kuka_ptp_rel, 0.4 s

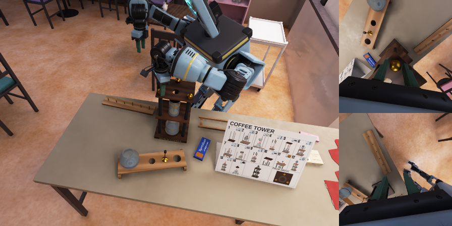R joints 146 42 -90 103 -64 104 -61, 446 -200 389, -1 -1 -100, -82 -58 1, 42. L joints 141 31 -92 88 111 -101 49, 516 153 365, -1 -1 -100, -18 -98 1, 39. Torso joints 411. Base. Camera 881 766 993, -38 -55 -74, -85 52 5

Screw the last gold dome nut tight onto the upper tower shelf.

R: PTP_REL {A1 -0.02, A2 0.05, A3 0.00, A4 -0.03, A5 -0.02, A6 0.01, A7 -0.07}
L: PTP_REL {A1 1.39, A2 -0.22, A3 -2.07, A4 -0.11, A5 1.06, A6 1.07, A7 10.48}
